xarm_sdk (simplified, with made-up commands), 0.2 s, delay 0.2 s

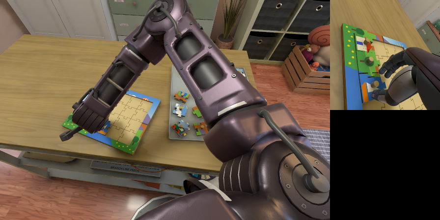R 475 -20 47, 2 -1 -100, 99 -13 2, 30, tips 13 17 104, 20 59 105, 6 61 105, -9 35 51, -18 33 46. Base. Head -34 55. Camera 111 -42 534, 47 -32 -82, -57 -82 0
arm.set_servo_cartesian([474.5, -19.6, 47.1, 178.6, 0.5, 82.3])
arm.set_gripper_position(319)
arm.move_thumb(12.8, 17.2, 104.3)
arm.move_index(20.2, 59.4, 105.2)
arm.move_middle(5.7, 60.7, 104.9)
arm.move_ring(-8.7, 35.1, 50.8)
arm.move_little(-18.0, 33.1, 46.4)
base.move(0.0, 0.0, 0.0)
head.move(-34.5, 54.9)

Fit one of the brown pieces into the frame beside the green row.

arm.set_servo_cartesian([471.3, -89.6, 78.7, 178.6, 0.4, 72.6])
arm.set_gripper_position(322)
arm.move_thumb(12.8, 17.9, 104.4)
arm.move_index(20.0, 60.7, 105.1)
arm.move_middle(5.7, 60.5, 105.6)
arm.move_ring(-8.7, 35.1, 53.8)
arm.move_little(-18.3, 33.5, 47.8)
base.move(-0.1, 0.0, 0.0)
